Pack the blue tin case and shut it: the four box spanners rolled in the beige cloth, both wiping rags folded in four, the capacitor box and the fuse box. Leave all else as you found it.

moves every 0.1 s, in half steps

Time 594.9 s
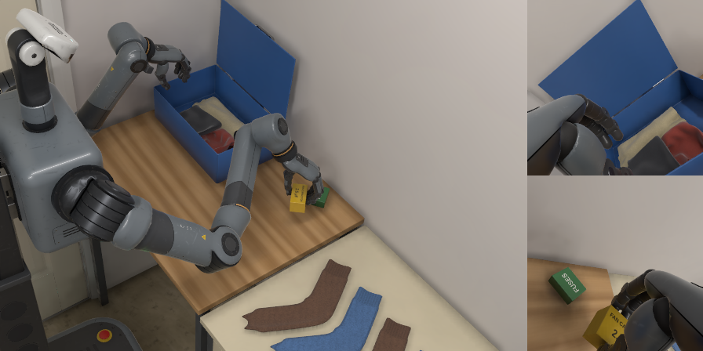C545 R543836572494599490600506492035t517520624i526572625m506571624r485570621e493806494 L458804639514598511423517439034t517479623i526428625m506428624r485428621e384831594

R463450528499478492500
R462452530500478490500
R462456532499478492500e507488507
R459462535499478494500e506488511
R457472539501476496500e503490517
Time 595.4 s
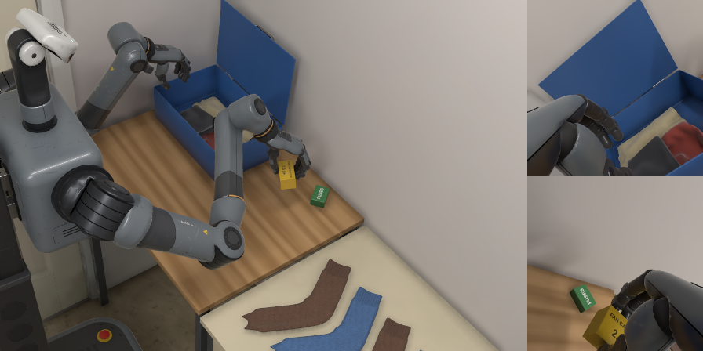C545 R533823580504599490599497513035t517520624i526572625m506571624r485570621e495804496 L458804639514598511423517439034t517479623i526428625m506428624r485428621e384831594

R454480545500476500500
R455486547500478500500
R455488547500478500500
R455490547500476500500
R455490547500478500500
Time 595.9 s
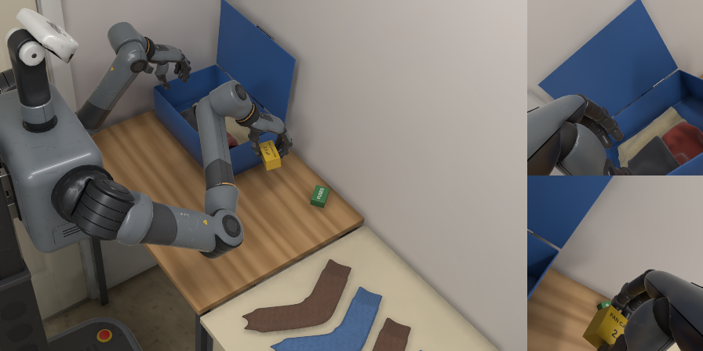C545 R522820592507599491594496533035t517520624i526572625m506571624r485570621e493802503 L458804639514598511423517439034t517479623i526428625m506428624r485428621e384831594

R455492547500478500500
R455492547500478502500
R457496549499480504500e495486530
R459500550499484504500t502514498r500498500e494482533
R459502550499490504500e498472536
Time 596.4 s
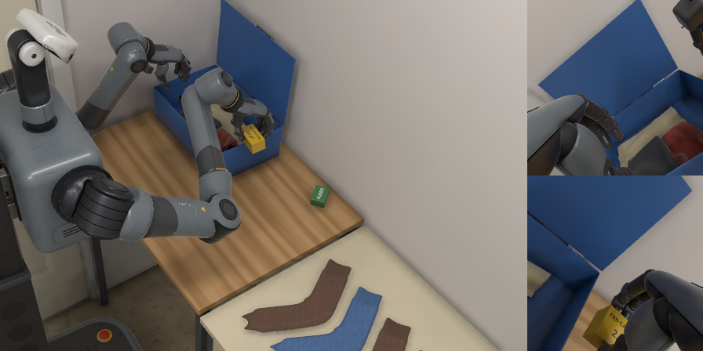C545 R510818605507599492586498551035t517520624i526572625m506571624r485570621e491799511 L458804639514598511423517439034t517479623i526428625m506428624r485428621e384831594

R458506552497492506500e504458537
R461508550497492506500e506452538
R461508548497490506500e502454535
R469506539497492506500e494466532
R476502530499496504500
